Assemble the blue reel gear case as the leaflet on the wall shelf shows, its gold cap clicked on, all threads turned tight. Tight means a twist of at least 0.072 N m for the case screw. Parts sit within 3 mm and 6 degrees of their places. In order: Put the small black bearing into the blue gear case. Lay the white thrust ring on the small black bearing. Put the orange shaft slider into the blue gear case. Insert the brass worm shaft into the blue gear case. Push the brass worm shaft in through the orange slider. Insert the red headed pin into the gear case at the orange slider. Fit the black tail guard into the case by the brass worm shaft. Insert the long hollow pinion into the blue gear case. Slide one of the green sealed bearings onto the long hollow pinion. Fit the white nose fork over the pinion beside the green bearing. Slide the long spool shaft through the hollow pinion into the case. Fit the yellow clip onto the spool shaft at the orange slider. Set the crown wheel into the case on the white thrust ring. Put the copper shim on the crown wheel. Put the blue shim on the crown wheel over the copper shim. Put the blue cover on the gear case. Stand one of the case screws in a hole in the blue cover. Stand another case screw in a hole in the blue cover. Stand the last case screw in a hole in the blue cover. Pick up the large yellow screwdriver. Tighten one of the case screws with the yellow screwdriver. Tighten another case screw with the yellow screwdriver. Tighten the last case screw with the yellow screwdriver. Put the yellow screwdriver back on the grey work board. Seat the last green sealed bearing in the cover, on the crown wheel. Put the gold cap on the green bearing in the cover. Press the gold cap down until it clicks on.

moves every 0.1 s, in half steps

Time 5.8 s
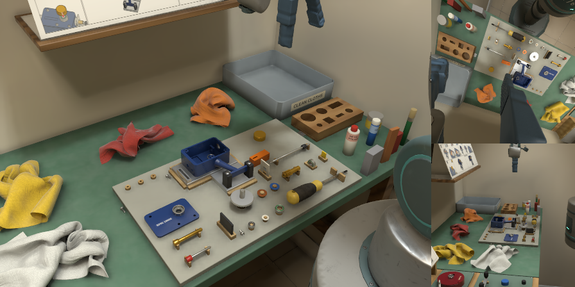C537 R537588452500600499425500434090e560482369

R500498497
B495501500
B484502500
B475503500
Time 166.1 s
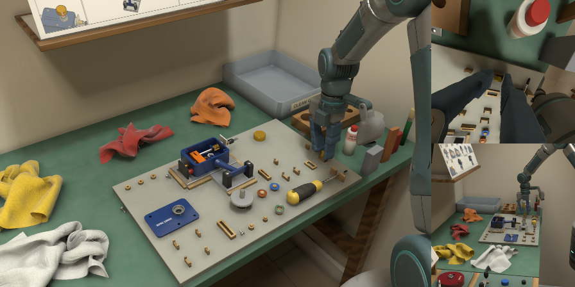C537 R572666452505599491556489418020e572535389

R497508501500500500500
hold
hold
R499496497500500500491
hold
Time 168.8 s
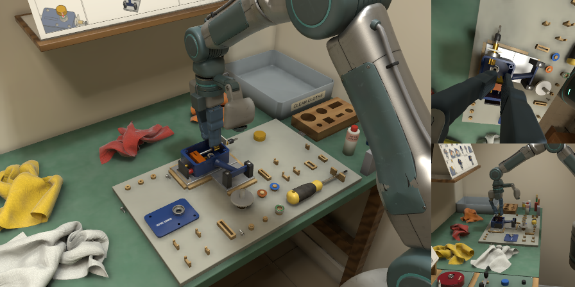C537 R495651445507599491556489418013e538538381

R429512491
R456508495
R482502498
hold
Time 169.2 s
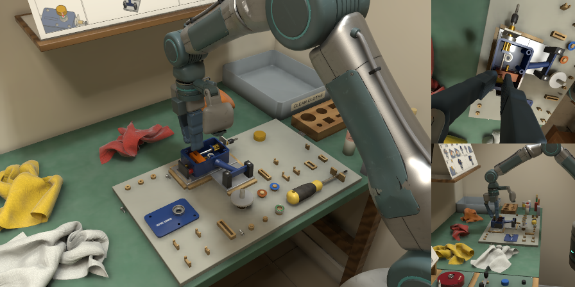C537 R487653444506599491556489418013e532543382

hold
R501496498
hold
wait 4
R504498498
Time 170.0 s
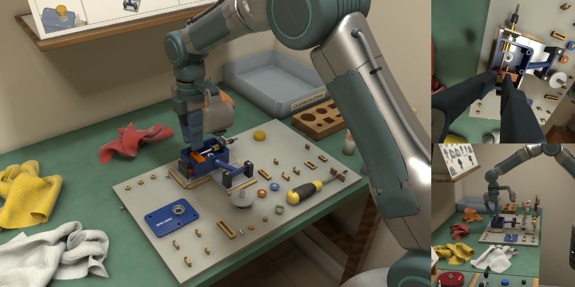C537 R487653444506599491556489418013e532543382

hold
hold
hold
R501500498502500501500
R502502497503500502500
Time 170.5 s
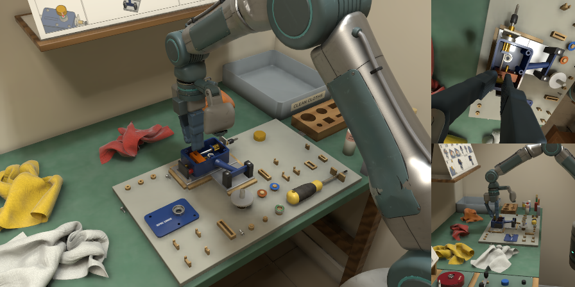C537 R487653444506599491556490418013e533542382

R502504497505500503500
R501508496505500503500
R501508496
R501504498
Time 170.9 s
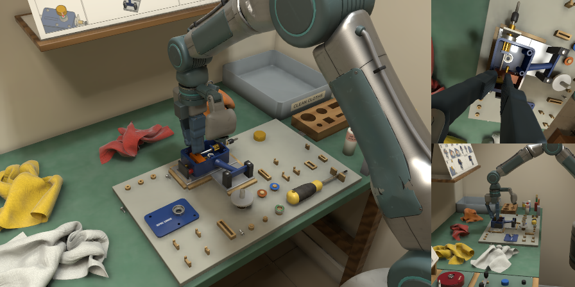C537 R487655444504600494556493417013e533541381

R501502498
hold
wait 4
R501498498
R501500498
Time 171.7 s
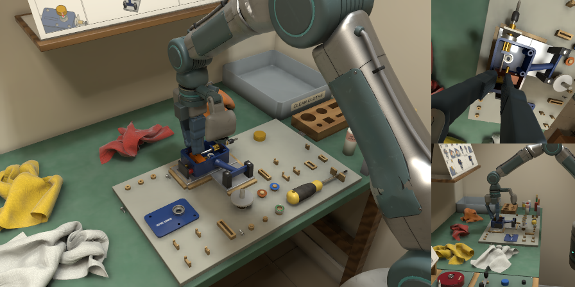C537 R487655444504600494556493417013e533542381

R501502498
hold
R501498498
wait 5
R501496498
R501494498
R499494497
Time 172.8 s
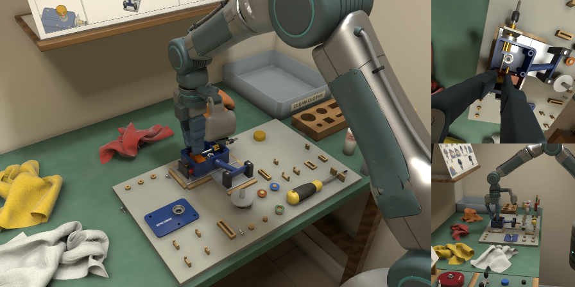C537 R487655444504600494556493417013e533542382

R498496496
hold
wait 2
R501498498
R501500498
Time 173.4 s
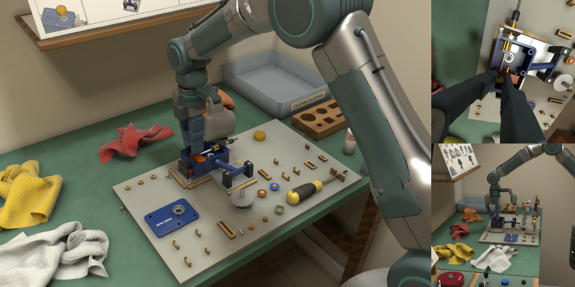C537 R487655444504600494556493417013e533542381

hold
R501502498
hold
R501502498
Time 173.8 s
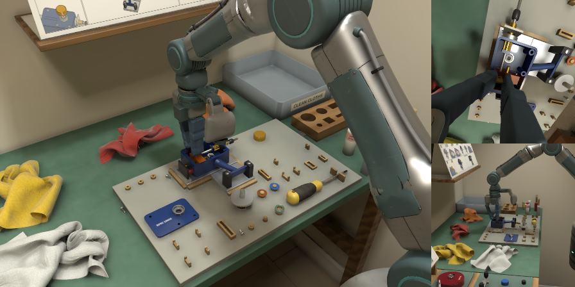C537 R487656444504600494556493417013e533542382

R501500498502498501500
R501502498
hold
R501500498
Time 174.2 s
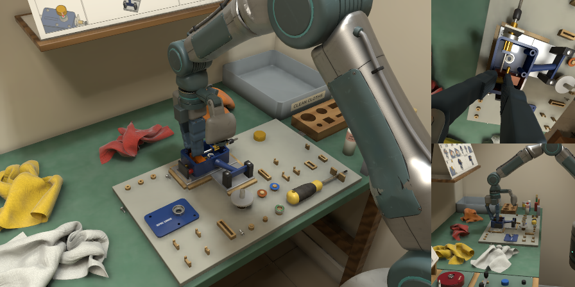C537 R487657444504600495557494418013e533542382

R501500498
R501502498
hold
R501500498
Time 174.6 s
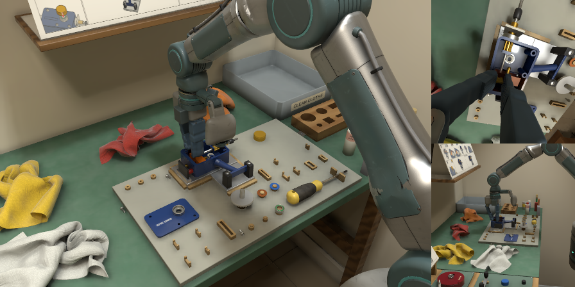C537 R487657444504600495557494418013e532542382

R501500498
hold
hold
R501498498
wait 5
